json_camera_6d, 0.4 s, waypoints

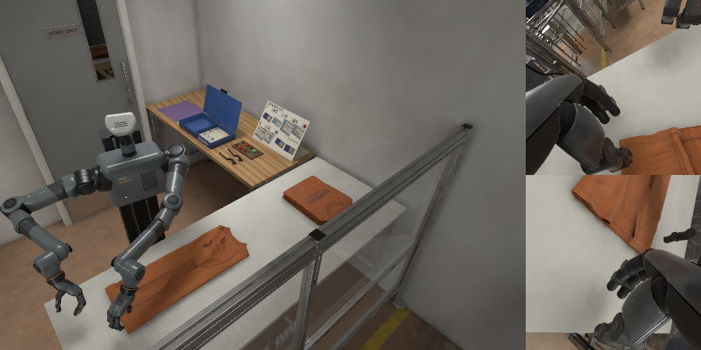R -786 541 1397, -22 97 7, 91 17 38, 47, tips 17 15 124, 26 79 124, 6 79 125, -15 78 121. L -565 573 1396, 0 77 64, 51 -55 66, 46, tips 17 -15 123, 26 -78 125, 6 -78 125, -15 -79 121. Base. Camera 2195, 2 -80 -60
{"right": {"position": [-0.786, 0.541, 1.397], "rotation": [-0.361, -0.152, 0.920, 0.907, 0.174, 0.384], "gripper": 0.047, "thumb": [0.017, 0.015, 0.124], "index": [0.026, 0.079, 0.124], "middle": [0.006, 0.079, 0.125], "ring": [-0.015, 0.078, 0.121]}, "left": {"position": [-0.565, 0.573, 1.396], "rotation": [-0.860, -0.330, 0.389, 0.510, -0.552, 0.659], "gripper": 0.046, "thumb": [0.017, -0.015, 0.123], "index": [0.026, -0.078, 0.125], "middle": [0.006, -0.078, 0.125], "ring": [-0.015, -0.079, 0.121]}, "base": [0.000, 0.000, 0.000]}

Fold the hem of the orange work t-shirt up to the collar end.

{"right": {"position": [-0.744, 0.518, 1.473], "rotation": [-0.315, -0.472, 0.823, 0.948, -0.123, 0.293], "gripper": 0.047, "thumb": [0.017, 0.015, 0.124], "index": [0.027, 0.079, 0.124], "middle": [0.006, 0.078, 0.125], "ring": [-0.016, 0.079, 0.121]}, "left": {"position": [-0.565, 0.573, 1.396], "rotation": [-0.860, -0.330, 0.389, 0.510, -0.553, 0.659], "gripper": 0.046, "thumb": [0.017, -0.015, 0.123], "index": [0.026, -0.079, 0.125], "middle": [0.006, -0.078, 0.125], "ring": [-0.015, -0.079, 0.121]}, "base": [0.000, 0.000, 0.000]}
